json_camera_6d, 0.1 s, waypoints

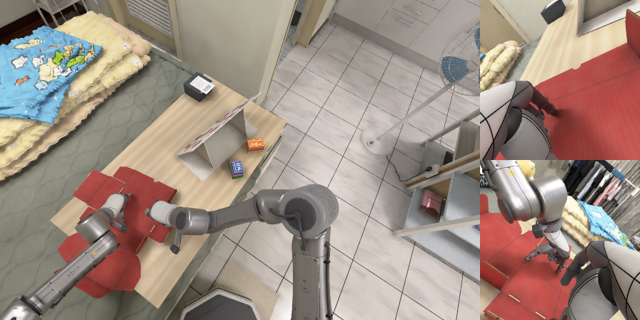R -284 217 827, -20 38 90, -89 -46 -1, 31, tips 14 18 124, 17 83 126, 7 46 83, -11 43 72. L -486 208 971, -11 41 90, -6 91 -42, 72, tips 9 10 132, 16 -109 135, 7 -47 80, -11 -44 71. Base. Camera 1140, 11 -42 -90
{"right": {"position": [-0.284, 0.217, 0.827], "rotation": [-0.417, 0.802, -0.427, -0.885, -0.465, -0.008], "gripper": 0.031, "thumb": [0.014, 0.018, 0.124], "index": [0.017, 0.083, 0.126], "middle": [0.007, 0.046, 0.083], "ring": [-0.011, 0.043, 0.072]}, "left": {"position": [-0.486, 0.208, 0.971], "rotation": [0.992, 0.098, 0.080, -0.055, 0.905, -0.422], "gripper": 0.072, "thumb": [0.009, 0.010, 0.132], "index": [0.016, -0.109, 0.135], "middle": [0.007, -0.047, 0.080], "ring": [-0.011, -0.044, 0.071]}, "base": [0.000, 0.000, 0.000]}

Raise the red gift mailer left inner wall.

{"right": {"position": [-0.286, 0.216, 0.828], "rotation": [-0.417, 0.802, -0.429, -0.886, -0.464, -0.007], "gripper": 0.048, "thumb": [0.011, 0.004, 0.134], "index": [0.019, 0.100, 0.136], "middle": [0.005, 0.056, 0.111], "ring": [-0.011, 0.044, 0.095]}, "left": {"position": [-0.487, 0.215, 0.980], "rotation": [0.992, 0.095, 0.079, -0.052, 0.901, -0.430], "gripper": 0.058, "thumb": [0.010, 0.006, 0.133], "index": [0.017, -0.098, 0.137], "middle": [0.007, -0.047, 0.080], "ring": [-0.011, -0.044, 0.072]}, "base": [0.000, 0.000, 0.000]}
